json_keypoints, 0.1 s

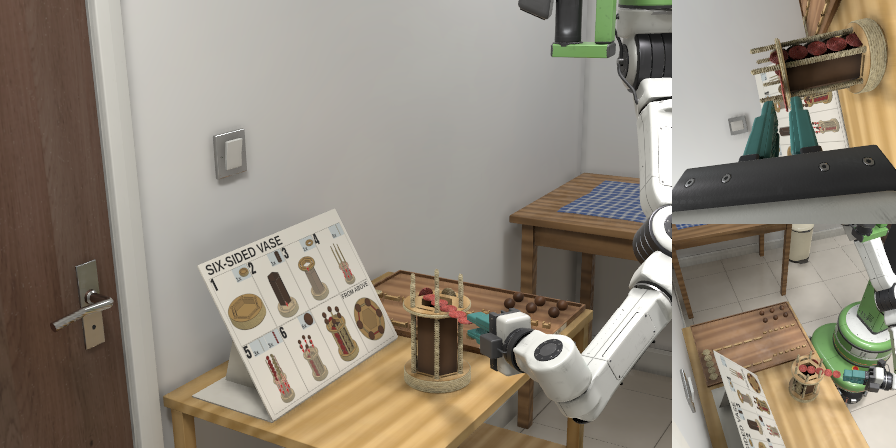R 525 402 162, 79 -61 -7, -5 5 -100, 17. Base. Camera 29 1780 774, 47 -84 -28, -88 -48 -3
{"arm": {"points": [430.6, 475.2, 170.4, 526.0, 400.8, 180.4, 524.0, 402.6, 143.3]}, "base": [0.0, 0.0, 0.000]}

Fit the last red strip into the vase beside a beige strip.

{"arm": {"points": [439.8, 468.1, 161.1, 534.7, 394.1, 177.4, 534.2, 394.7, 140.2]}, "base": [0.0, 0.2, 0.000]}
